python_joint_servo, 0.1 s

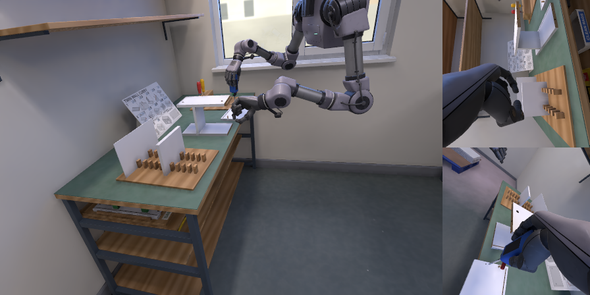R joints 2 37 126 60 -85 -28, 433 -292 1049, 6 0 -100, 57 82 3, 34, tips 8 20 124, 22 68 125, 5 71 126, -13 72 122, -31 63 109. L joints -15 9 128 34 -45 -81, 479 246 1026, 80 20 -57, -38 90 -21, 6, tips 16 -31 108, 22 -62 110, 5 -43 74, -11 -40 66, -27 -38 59. Torso joints 577. Base. Camera 503 1219 1417, 4 -88 -47, -99 1 -11
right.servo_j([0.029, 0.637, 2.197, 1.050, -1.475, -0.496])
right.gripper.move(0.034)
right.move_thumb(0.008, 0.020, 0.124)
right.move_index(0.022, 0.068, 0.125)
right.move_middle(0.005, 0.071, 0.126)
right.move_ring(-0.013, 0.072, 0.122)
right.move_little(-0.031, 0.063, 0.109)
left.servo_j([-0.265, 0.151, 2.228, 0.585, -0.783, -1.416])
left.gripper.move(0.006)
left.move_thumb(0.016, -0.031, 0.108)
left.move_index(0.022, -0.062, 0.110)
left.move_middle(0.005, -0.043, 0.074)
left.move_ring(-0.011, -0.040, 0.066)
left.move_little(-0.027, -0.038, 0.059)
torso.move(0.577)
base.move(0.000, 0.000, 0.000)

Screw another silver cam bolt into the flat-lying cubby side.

right.servo_j([0.024, 0.594, 2.178, 1.026, -1.487, -0.543])
right.gripper.move(0.019)
right.move_thumb(0.015, 0.059, 0.110)
right.move_index(0.020, 0.045, 0.118)
right.move_middle(0.005, 0.055, 0.120)
right.move_ring(-0.013, 0.066, 0.120)
right.move_little(-0.032, 0.063, 0.109)
left.servo_j([-0.264, 0.151, 2.227, 0.588, -0.783, -1.417])
left.gripper.move(0.007)
